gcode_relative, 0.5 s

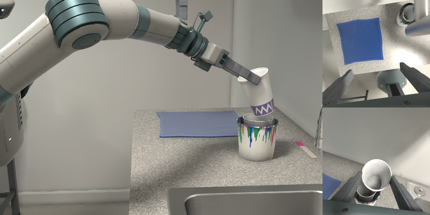R 813 -89 253, 84 21 -50, 25 -97 0, 76. L 651 183 411, 0 0 -100, 0 -100 0, 128. Camera 514 -1240 475, 5 97 -26, 100 -5 -1

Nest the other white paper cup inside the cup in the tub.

T1 G91 G1 X27.5 Y25.0 Z-10.7 A0.2 B-0.1 C0.1 S73.6
T2 G91 G1 X0.1 Y0.9 Z-0.1
